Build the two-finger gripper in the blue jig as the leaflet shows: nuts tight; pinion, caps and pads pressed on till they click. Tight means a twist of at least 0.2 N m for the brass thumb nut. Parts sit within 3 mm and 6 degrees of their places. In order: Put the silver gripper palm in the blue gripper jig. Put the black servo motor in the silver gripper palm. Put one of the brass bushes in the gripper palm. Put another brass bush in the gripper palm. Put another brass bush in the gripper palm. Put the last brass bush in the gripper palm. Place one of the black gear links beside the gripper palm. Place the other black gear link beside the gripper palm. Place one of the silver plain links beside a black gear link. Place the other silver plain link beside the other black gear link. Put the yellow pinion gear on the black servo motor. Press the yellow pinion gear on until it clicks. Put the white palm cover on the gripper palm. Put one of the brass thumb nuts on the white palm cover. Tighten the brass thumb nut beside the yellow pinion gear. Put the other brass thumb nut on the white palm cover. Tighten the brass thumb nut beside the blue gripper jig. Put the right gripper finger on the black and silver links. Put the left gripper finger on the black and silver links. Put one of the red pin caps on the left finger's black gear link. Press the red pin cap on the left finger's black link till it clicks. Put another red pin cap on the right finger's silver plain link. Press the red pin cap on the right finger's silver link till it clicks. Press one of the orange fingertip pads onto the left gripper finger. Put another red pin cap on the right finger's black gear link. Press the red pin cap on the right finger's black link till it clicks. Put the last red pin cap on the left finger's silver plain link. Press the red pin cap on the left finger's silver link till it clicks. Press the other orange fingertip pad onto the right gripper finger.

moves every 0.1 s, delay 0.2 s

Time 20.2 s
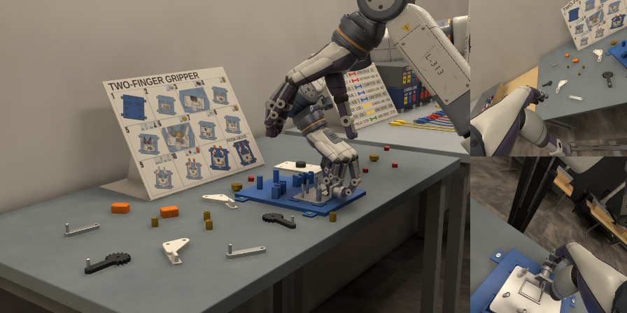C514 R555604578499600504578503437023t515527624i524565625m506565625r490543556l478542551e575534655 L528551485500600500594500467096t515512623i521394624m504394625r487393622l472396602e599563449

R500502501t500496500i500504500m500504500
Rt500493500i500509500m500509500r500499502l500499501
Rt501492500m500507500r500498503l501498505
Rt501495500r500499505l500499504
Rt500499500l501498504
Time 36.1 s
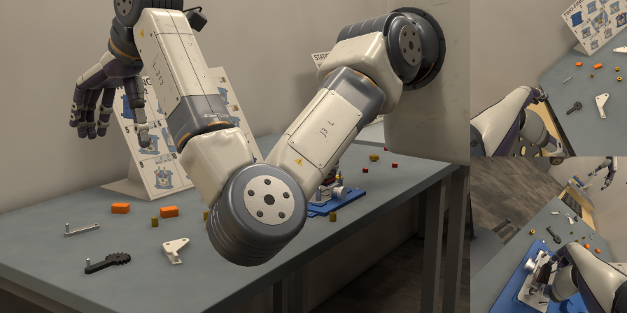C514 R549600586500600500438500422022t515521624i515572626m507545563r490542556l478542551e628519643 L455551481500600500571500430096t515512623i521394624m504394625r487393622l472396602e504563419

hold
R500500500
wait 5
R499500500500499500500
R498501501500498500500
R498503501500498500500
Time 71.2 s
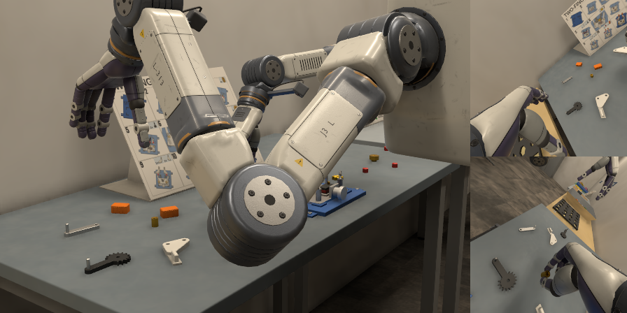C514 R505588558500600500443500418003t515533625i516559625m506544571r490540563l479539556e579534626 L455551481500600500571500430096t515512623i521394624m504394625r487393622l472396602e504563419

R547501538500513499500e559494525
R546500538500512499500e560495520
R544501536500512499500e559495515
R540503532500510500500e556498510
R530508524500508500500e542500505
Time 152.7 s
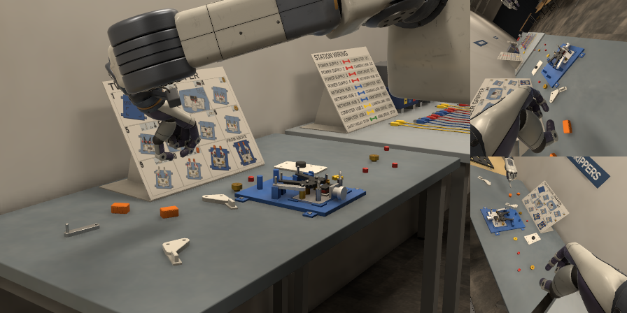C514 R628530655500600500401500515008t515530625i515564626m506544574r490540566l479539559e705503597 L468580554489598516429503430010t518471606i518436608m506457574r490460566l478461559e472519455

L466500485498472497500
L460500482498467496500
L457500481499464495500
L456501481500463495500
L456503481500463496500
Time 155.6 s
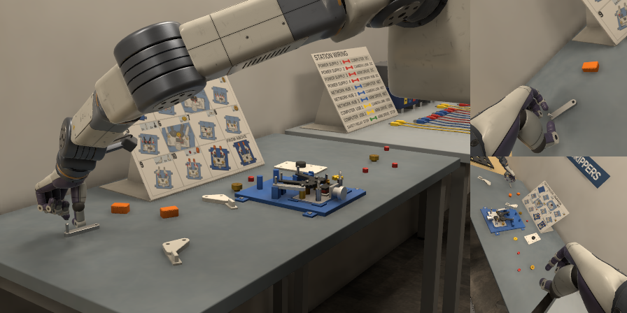C514 R628530655500600500401500515008t515530625i515564626m506544574r490540566l479539559e705503597 L418607535497600504565505424013t518473607i517433608m506457574r490460566l478461559e475524452

L504508509
L501509504
L501510501
L500509500
L500507499
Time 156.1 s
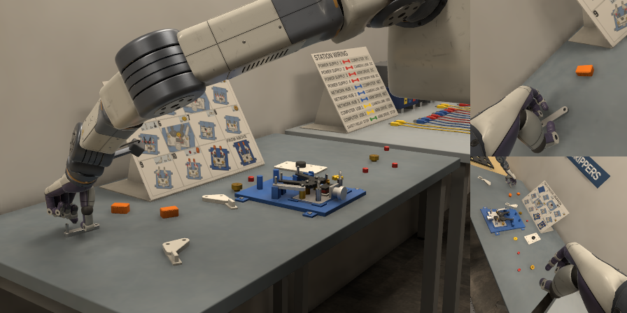C514 R628530655500600500401500515008t515530625i515564626m506544574r490540566l479539559e705503597 L420611540497600504566505425013t518473607i517433608m506457574r490460566l478461559e474527456

L500506500
L500504500
L500504500
hold
hold
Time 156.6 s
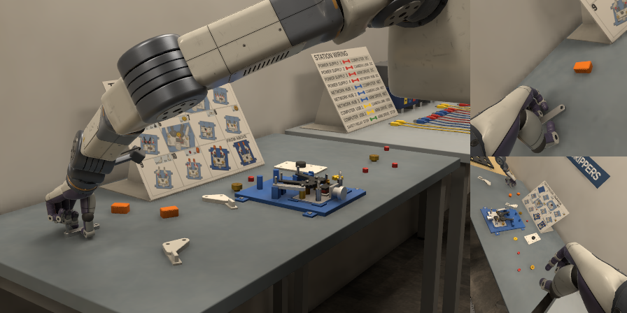C514 R628530655500600500401500515008t515530625i515564626m506544574r490540566l479539559e705503597 L420613540496600504566506425013t518473607i517433608m506457574r490460565l478461559e475528457

Lr500500502
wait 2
L501502500t500495500i501505500
L501501500r500500501
Li501505500
L500501500t500498500i500505500
Lt500501500i500505500
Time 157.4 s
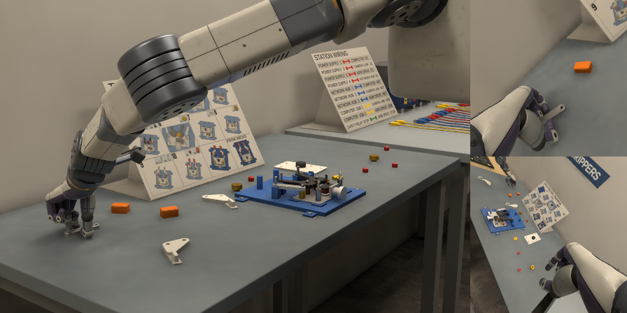C514 R628530655500600500401500515008t515530625i515564626m506544574r490540566l479539559e705503597 L420613540496600504566506425007t518469607i518438608m506457574r490460565l478461559e475528457

Lt500504500i501505500
Lt500501500i500501500
Lt500497499i500502499m500500499r500500499l501500499
Lm500500497r500499498l501500498
Lt500497499i500502499r500500497l500500497
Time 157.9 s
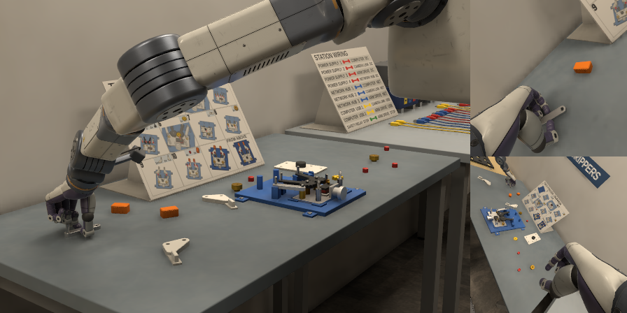C514 R628530655500600500401500515008t515530625i515564626m506544574r490540566l479539559e705503597 L420613540497600504566505425005t518470607i519443608m506457574r490460565l478461559e475528457

Lt500498499m500500497r500500497
Lm500500497r500499498l500499498
hold
hold
L500499500
L500497500
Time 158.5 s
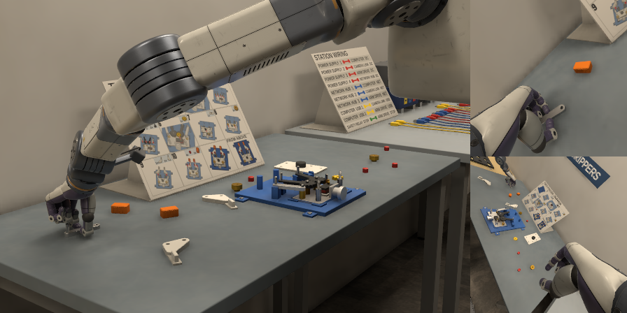C514 R628530655500600500401500515008t515530625i515564626m506544574r490540566l479539559e705503597 L420614540497600504566505425003t518467606i518442608m507457569r490459561l479460556e475528457

L500494500
L500489500
L501478501
L504467502500501500500
L513460507500505500500
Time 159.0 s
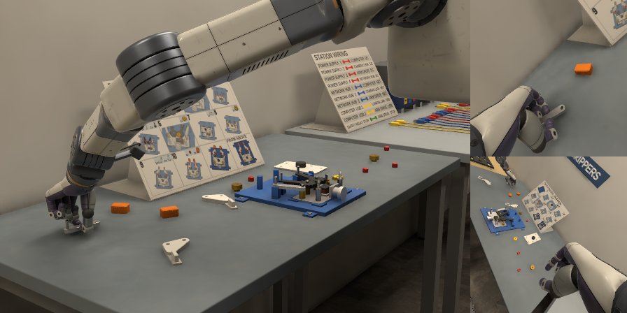C514 R628530655500600500401500515008t515530625i515564626m506544574r490540566l479539559e705503597 L420611540497600504566505425003t518467606i518442608m507457569r490459561l479460556e474527456

L524460512500509500500
L537467520500514500500
L547477525500518500500
L553489527499520499500e497495504
L554496528499520499500
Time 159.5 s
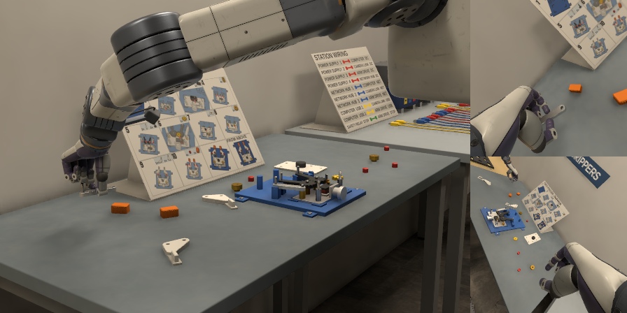C514 R628530655500600500401500515008t515530625i515564626m506544574r490540566l479539559e705503597 L431594546497600505555506417003t518467606i518442608m507457569r490459561l479460556e474520450

L554499529500520499500
L554500528501521500500
L554500528500521500500
L553500528500520500500
L553500529500520499500e496505525
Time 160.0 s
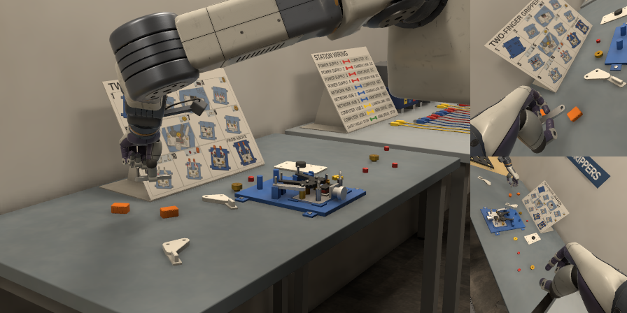C514 R628530655500600500401500515008t515530625i515564626m506544574r490540566l479539559e705503597 L457592559498600505524505403003t518467606i518442608m507457569r490459561l479460556e473521454

L554500528500520499500e496504527
L554500529500521499500
L554500528500521500500
L553500528500520500500i501503498l500500499
L554500528500520500500
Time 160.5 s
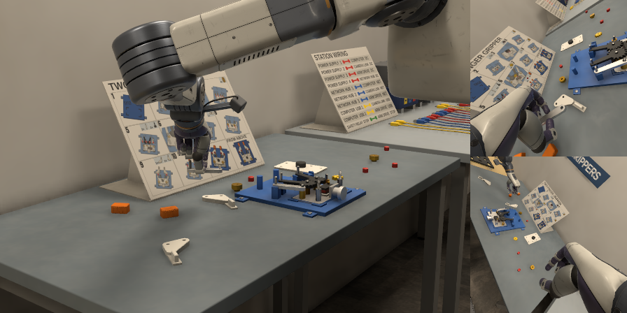C514 R628530655500600500401500515008t515530625i515564626m506544574r490540566l479539559e705503597 L483592573501600505490505401003t518467606i518442608m507457569r490459561l479460556e471523466

L554500528500520499500
L554500528500521499500e504505543
L553500528500520500500e506504545
L554499529501520500500e510506547
L554500529500520500500e514507548
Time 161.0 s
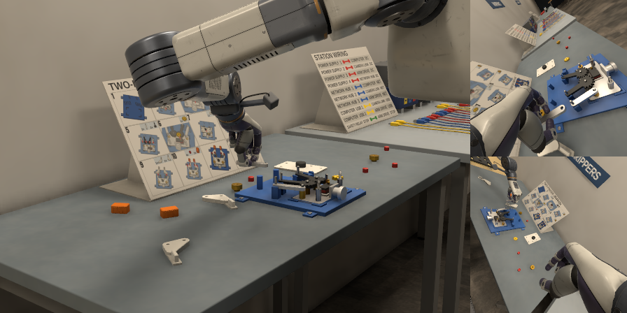C514 R628530655500600500401500515008t515530625i515564626m506544574r490540566l479539559e705503597 L509592586502600504457505410003t518467606i519442608m507457569r490459561l478460555e472528484

L553500528500520500500e517506548
L553500528500520500500e520506549
L550500526500519500500e522506545
L542503522501516499500e522507538
L531507516501512499500
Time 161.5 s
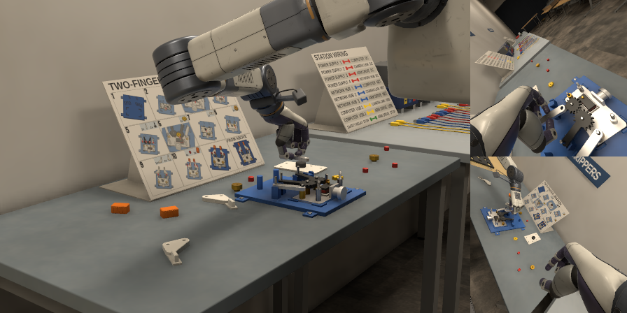C514 R628530655500600500401500515008t515530625i515564626m506544574r490540566l479539559e705503597 L535592600503600503430505429003t518467606i519442608m507457569r490459561l478460555e479530508

L518515509500507500500
L508518504
L502517501
L500512500
hold
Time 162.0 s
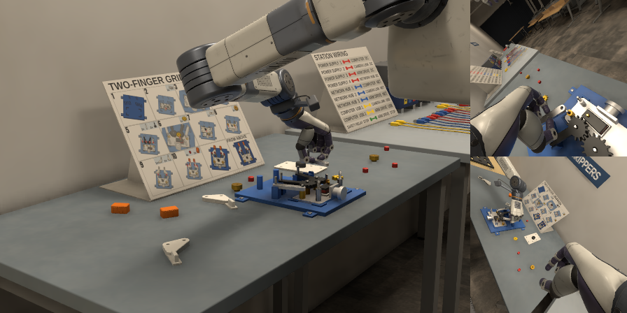C514 R628530655500600500401500515008t515530625i515564626m506544574r490540566l479539559e705503597 L546597606504600503420505440003t518467606i519442608m507457569r490459561l478460555e487534521

L500502500
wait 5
L500501500499499499500
L500502500498498498500
L500504500498498498500
L500504500
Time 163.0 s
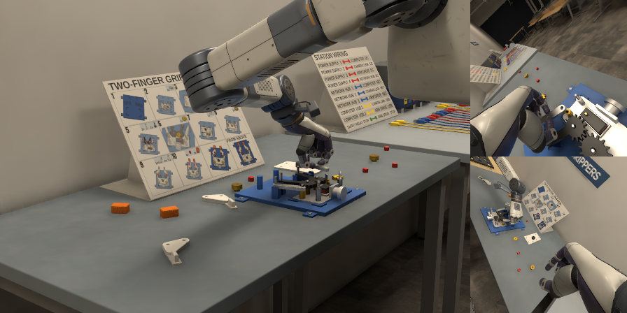C514 R628530655500600500401500515008t515530625i515564626m506544574r490540566l479539559e705503597 L546600606504600503420505440003t518467606i519442608m507457569r490459561l478460555e489536520

L500504501
L499502501
L499502500
L500501499
L501501499
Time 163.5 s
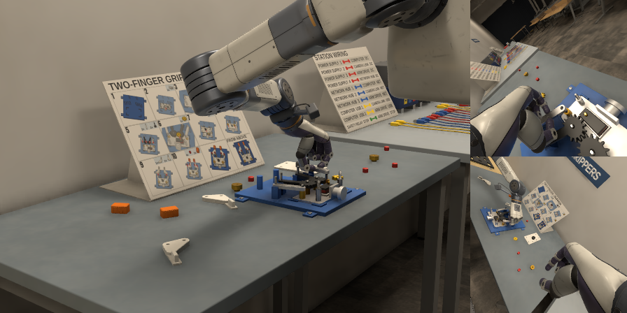C514 R628530655500600500401500515008t515530625i515564626m506544574r490540566l479539559e705503597 L546602606506600501422505438003t518467606i519442608m507457569r490459561l478460555e489537521

hold
L501501501
hold
L500501501
L499501500
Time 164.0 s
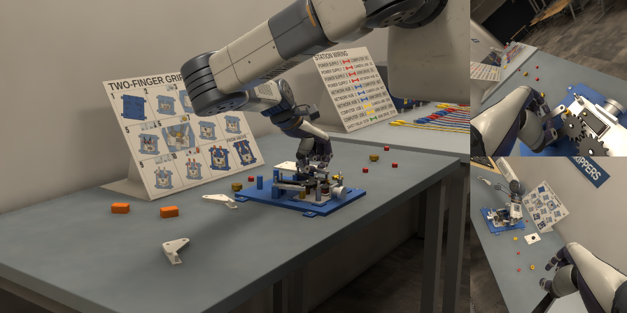C514 R628530655500600500401500515008t515530625i515564626m506544574r490540566l479539559e705503597 L546602606506600501422505438003t518467606i519442608m507457569r490459561l478460555e489538520

hold
L500502499
L500504500
L500505500
L500505500
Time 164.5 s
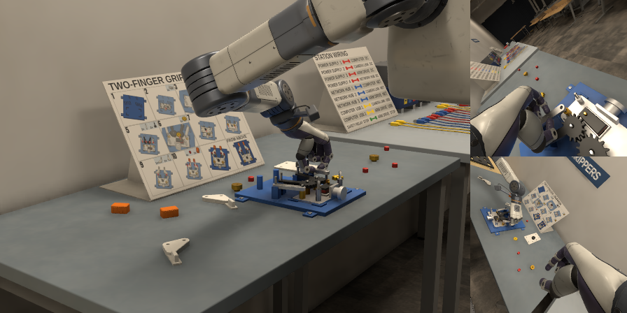C514 R628530655500600500401500515008t515530625i515564626m506544574r490540566l479539559e705503597 L546602606506600501422505438003t518467606i519442608m507457569r490459561l478460555e490538520

L500505499
L500504499
hold
hold
hold
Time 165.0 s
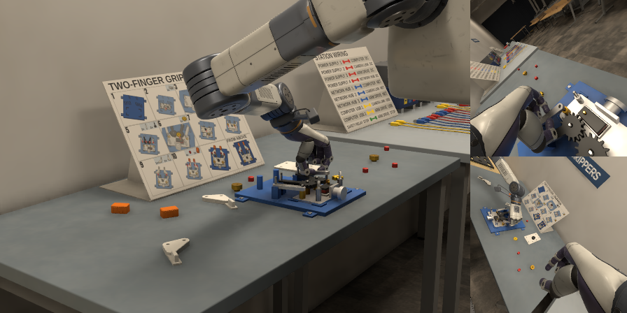C514 R628530655500600500401500515008t515530625i515564626m506544574r490540566l479539559e705503597 L546604606506600501422506438003t518467606i519442608m507457569r490459561l478460555e490539520

L500502499500499500500
L499502499500497500500
hold
L499502499500497499500
L500502499500501499500
L501502499500504500500
